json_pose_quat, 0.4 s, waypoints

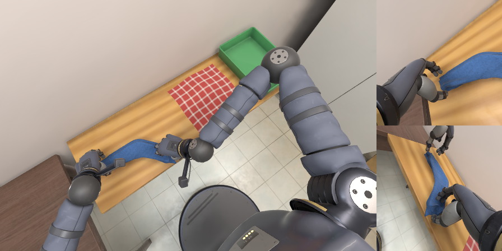R 443 -36 23, 4 2 -100, 88 47 4, 42, tips 15 18 124, 24 75 125, 6 75 125, -10 41 66, -22 39 59. L 573 166 50, 0 0 -100, -99 13 0, 50, tips 15 -14 124, 24 -79 126, 6 -79 125, -10 -40 66, -21 -40 59. Base. Camera 283 5 751, 26 -23 -94, -68 -73 -1
{"right": {"position": [0.443, -0.036, 0.023], "rotation": [0.013, 0.515, 0.857, 0.019], "gripper": 0.042, "thumb": [0.015, 0.018, 0.124], "index": [0.024, 0.075, 0.125], "middle": [0.006, 0.075, 0.125], "ring": [-0.010, 0.041, 0.066], "little": [-0.022, 0.039, 0.059]}, "left": {"position": [0.573, 0.166, 0.050], "rotation": [0.001, 0.661, -0.750, -0.001], "gripper": 0.050, "thumb": [0.015, -0.014, 0.124], "index": [0.024, -0.079, 0.126], "middle": [0.006, -0.079, 0.125], "ring": [-0.010, -0.040, 0.066], "little": [-0.021, -0.040, 0.059]}, "base": [0.000, 0.000, 0.000]}

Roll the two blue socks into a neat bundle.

{"right": {"position": [0.438, -0.038, 0.015], "rotation": [0.020, 0.515, 0.857, 0.029], "thumb": [0.015, 0.017, 0.124], "middle": [0.006, 0.076, 0.125], "ring": [-0.010, 0.041, 0.065], "little": [-0.021, 0.039, 0.059]}, "left": {"position": [0.570, 0.166, 0.073], "rotation": [0.001, 0.661, -0.751, -0.002], "middle": [0.006, -0.080, 0.125]}}
